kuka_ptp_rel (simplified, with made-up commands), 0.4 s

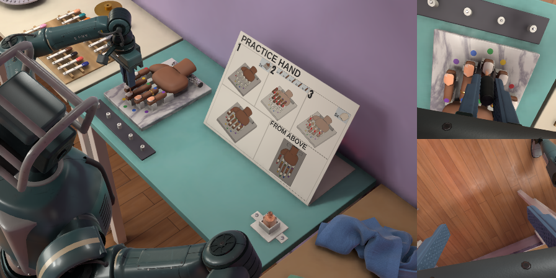R joints 117 28 68 110 65 90 38, 58 -589 950, 0 0 -100, 0 100 0, 110. L joints 92 89 -78 110 -86 103 -144, 353 455 889, 0 1 -100, -26 96 1, 18. Torso joints 249. Base. Camera 32 -912 2045, 27 65 -72, 91 -41 -3

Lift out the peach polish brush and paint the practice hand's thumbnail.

L: PTP_REL {A1 -0.15, A2 1.59, A3 0.23, A4 2.03, A5 0.45, A6 -0.07, A7 0.49}
L: GRIP(7.8)
